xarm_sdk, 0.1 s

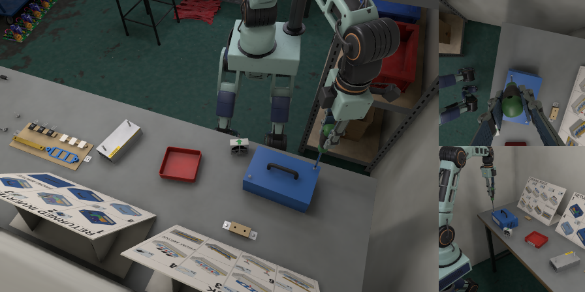R 526 224 252, 0 1 -100, 97 25 0, 30. Base. Camera 976 63 875, -52 -14 -84, -18 98 -5
arm.set_servo_cartesian([525.8, 224.1, 252.1, 179.7, -0.4, 104.3])
arm.set_gripper_position(188)
base.move(0.0, 0.0, 0.0)

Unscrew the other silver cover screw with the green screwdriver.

arm.set_servo_cartesian([524.6, 223.5, 252.3, 179.7, -0.4, 76.9])
arm.set_gripper_position(0)
base.move(-0.1, -0.2, 0.0)
